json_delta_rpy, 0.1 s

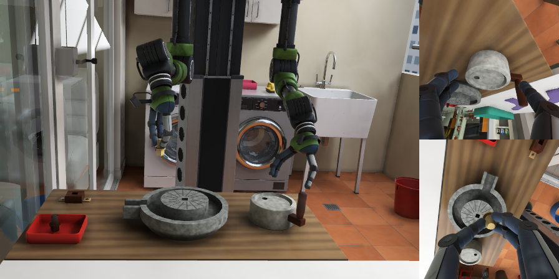R 422 -383 239, -6 2 -100, -99 -11 6, 8, tips 0 -13 145, 12 12 146, -12 12 147. L 486 16 118, 19 -47 -86, 93 37 0, 106, tips 0 63 146, 12 -61 147, -12 -61 146. Base. Camera 1428 -695 545, -88 40 -27, 40 92 6

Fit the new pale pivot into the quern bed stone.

{"right": {"position": {"x": 6.8, "y": 11.0, "z": -12.9}, "rotation": {"roll": -0.2, "pitch": 0.2, "yaw": 3.8}, "grip": 0.00}, "left": {"grip": 0.85}}
